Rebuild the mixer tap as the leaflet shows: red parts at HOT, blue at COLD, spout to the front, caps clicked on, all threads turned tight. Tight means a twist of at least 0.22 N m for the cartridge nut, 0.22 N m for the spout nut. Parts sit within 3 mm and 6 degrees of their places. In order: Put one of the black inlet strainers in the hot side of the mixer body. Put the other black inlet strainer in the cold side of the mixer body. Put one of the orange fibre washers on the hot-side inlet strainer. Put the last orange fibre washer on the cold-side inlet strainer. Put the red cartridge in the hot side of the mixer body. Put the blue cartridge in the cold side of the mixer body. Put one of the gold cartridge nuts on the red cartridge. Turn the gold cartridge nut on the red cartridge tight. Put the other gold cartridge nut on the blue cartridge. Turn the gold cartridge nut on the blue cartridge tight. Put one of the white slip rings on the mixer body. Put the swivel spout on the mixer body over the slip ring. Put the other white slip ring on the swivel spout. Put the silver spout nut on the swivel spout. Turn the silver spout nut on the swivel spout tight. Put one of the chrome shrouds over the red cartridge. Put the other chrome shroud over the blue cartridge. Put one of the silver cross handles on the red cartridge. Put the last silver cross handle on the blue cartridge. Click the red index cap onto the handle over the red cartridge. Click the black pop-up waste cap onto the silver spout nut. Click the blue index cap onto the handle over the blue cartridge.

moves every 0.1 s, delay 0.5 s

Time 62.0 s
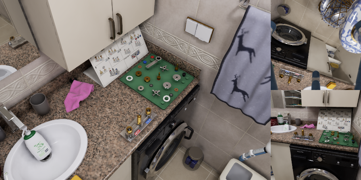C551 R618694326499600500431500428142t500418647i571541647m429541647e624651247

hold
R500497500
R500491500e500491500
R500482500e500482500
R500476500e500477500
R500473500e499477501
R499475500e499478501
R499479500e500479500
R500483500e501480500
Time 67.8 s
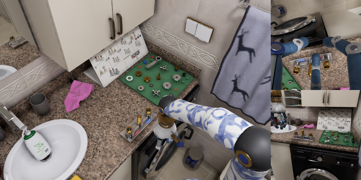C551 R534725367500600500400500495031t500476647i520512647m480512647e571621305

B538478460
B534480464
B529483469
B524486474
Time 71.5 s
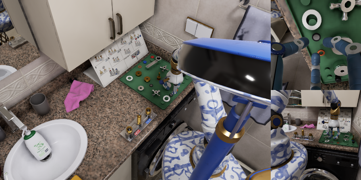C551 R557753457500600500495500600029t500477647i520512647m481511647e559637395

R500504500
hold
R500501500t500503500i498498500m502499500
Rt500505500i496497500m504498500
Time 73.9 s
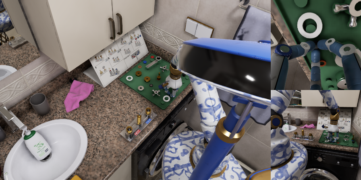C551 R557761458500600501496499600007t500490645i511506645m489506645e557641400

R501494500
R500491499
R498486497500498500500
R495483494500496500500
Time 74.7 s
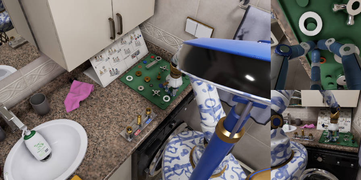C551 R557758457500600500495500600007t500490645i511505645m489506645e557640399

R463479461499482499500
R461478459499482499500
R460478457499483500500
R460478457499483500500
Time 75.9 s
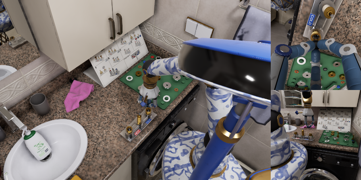C551 R519732416500600501434499575007t500490645i511505645m489506645e564624367

R483518482499482501500
R488515487500484501500
R492511491500487501500
R495506495500492500500
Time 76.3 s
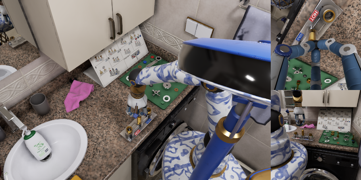C551 R505732402500600501417499555007t500490645i511505645m489506645e562624363

R498502498500496500500
hold
R500500500
hold
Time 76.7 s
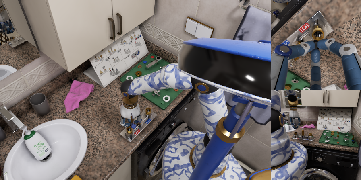C551 R499739394500600501406500533007t500490645i511505645m489506645e556626364

R500501500
R500504501
R500508501
R500512501e492503500
R500513501e491504500
R501512501
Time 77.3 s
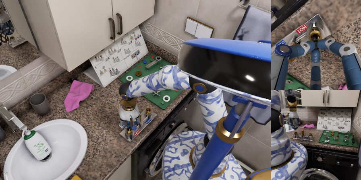C551 R497740394500600501404500528007t500490645i511505645m489506645e554627364

R501510501
R500507500
R500504499
hold
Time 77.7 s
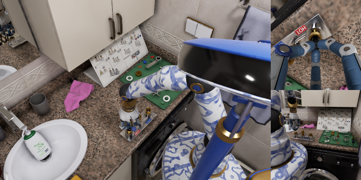C551 R497743394500600500404500528007t500490645i511505645m489506645e552628365

R500500500
hold
hold
Rt500504498i492497496m507496496
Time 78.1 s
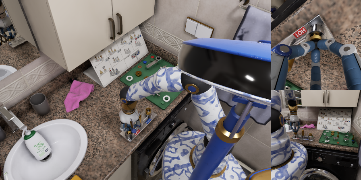C551 R498748394500600500404500528007t500490645i511505645m489506645e549629366

Rt500499500i497500499m502499499
Rt500493502i503503501m496502501
Rt500491502i505504502m494504502
Ri506504502
Rt500493501m496503501
Rt500498500i504503501m496503501
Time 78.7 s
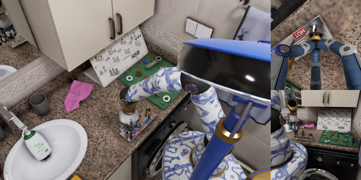C551 R497748394500600501404500528007t500490645i511505645m489506645e549629366

Ri501501500
R500498500t500501500m496503501
R500494500m499501501
R501487501t500496500i504502500m496502500
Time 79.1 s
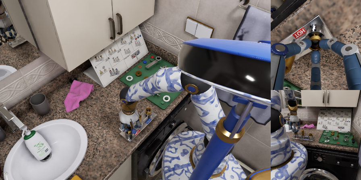C551 R497748394500600501404500528018t500481647i515508646m486508646e549629366

R501478503500501500500m497501500
R503472508499503500500
R506470514499504500500
R509472522500506500500
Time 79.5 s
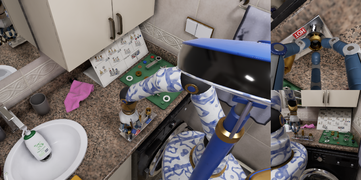C551 R497748394500600501404500528024t500480647i517510647m482511647e549629366

R511478529500507500500
R513487537500507500500
R516495542500507499500
R518503547500507499500
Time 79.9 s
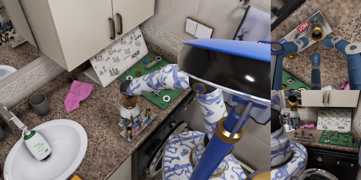C551 R498738396499600500405499530031t500476647i520512647m479512647e554627364

R520510552501507500500
R521515555501507500500
R521517555501507500500
R522518555501507500500
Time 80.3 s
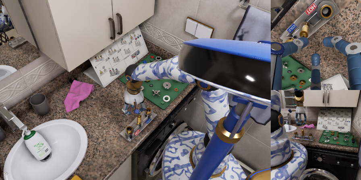C551 R504730410499600500408499540032t500476647i521512647m479512647e559626366

R522519555501507500500e488519533
R521518554501507500500e490521533
R519517551501507500500e493522533
R517515545501507501500e496521530
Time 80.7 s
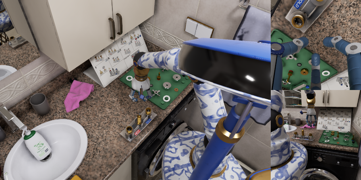C551 R512734432500600500413500549032t500476647i521512647m479512647e555629376

R515513538501507501500
R512511531501507500500
R509508524501506500500
R506506518501506500500
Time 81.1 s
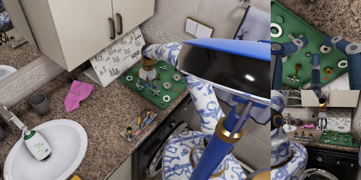C551 R522742456500600500418500558032t500476647i521512647m479512647e551637390

R504504512
R502502506501502500500
hold
hold
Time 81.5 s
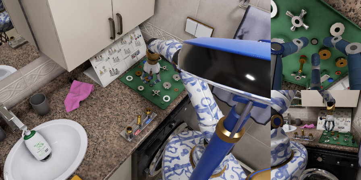C551 R528747471500600499425500566032t500476647i521512647m479512647e549646402

hold
R500503500
R500507500
R500513500
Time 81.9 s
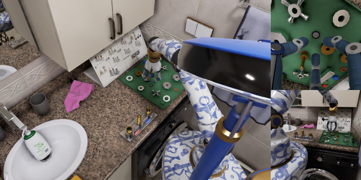C551 R530749476500600500428500570032t500476647i521512647m479512647e549650406

R500518500
R501519500
R501517500500500501500
R501514499
R500511500t500503500i497498500m503498500
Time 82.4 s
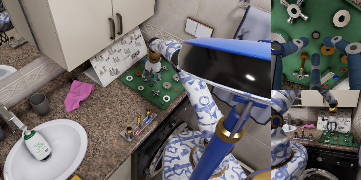C551 R529750476500600501428500570032t500476647i521512647m479512647e549650406

R500507500t500505500i495497500m505497500
R500504500t500505500m505497500
Rt500505500i495497500m505497500
Rt500505500i495497500m505497500
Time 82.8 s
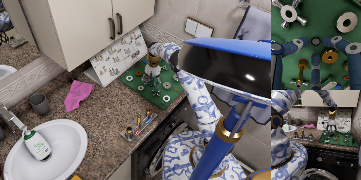C551 R530758476500600500428500570032t500476647i521512647m479512647e548654409

Rt500505500i495497500m505498500
Rt500505500i495497500m505498500
Rt500502499i497498498m503499498
Rt500504497i493496496m507496496
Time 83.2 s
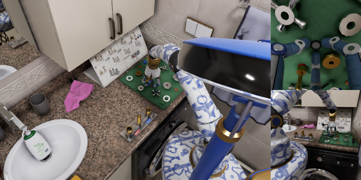C551 R530761476499600501428499570023t500480647i517510647m483510647e548655410

Rt500504497i493496495m507496495
Rt500505498i493496497m507496497
Rt500504499i493496497m508496497
Rt500504499i492496496m509496496
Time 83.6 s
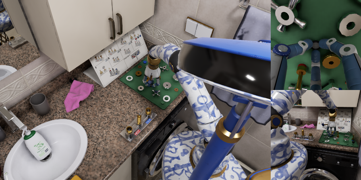C551 R530761476499600501428499570013t500486647i512507648m487507647e548655410

Rt500505498i490495495m510495495
R500501500i490495494
R500500500
R500499500
R500497500
R500494500
R500491499
R499486494500498500500
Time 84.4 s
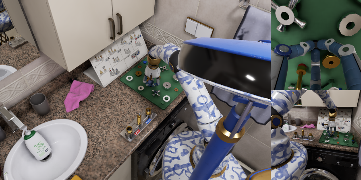C551 R530761476499600501428499570007t500489645i511505646m489506646e548655410

R499483488500496500500
R497482477500493500500
R496483466500490500500
R494483454500488499500
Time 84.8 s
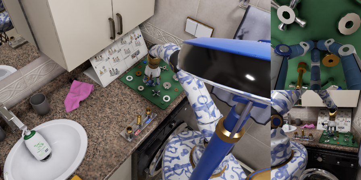C551 R530759476499600500428499570007t500488646i510505646m489505646e548654409

R493483445499488499500
R492484440499488499500
R493485441499488500500
R493486446499488500500
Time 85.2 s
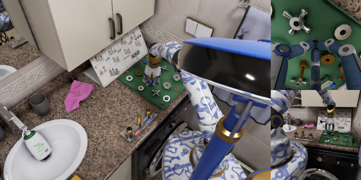C551 R529753468499600501423499564007t500488646i510505645m489505646e550648404

R494488454499488499500
R495490464499488499500
R497493472499489499500
R498495481499491500500
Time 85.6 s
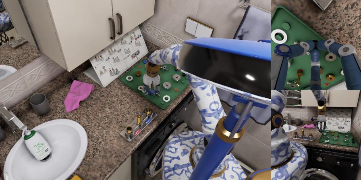C551 R525746445499600501413499549007t500488646i510505645m489505646e553635389

R499497489499494500500
R499498495499497500500
hold
hold
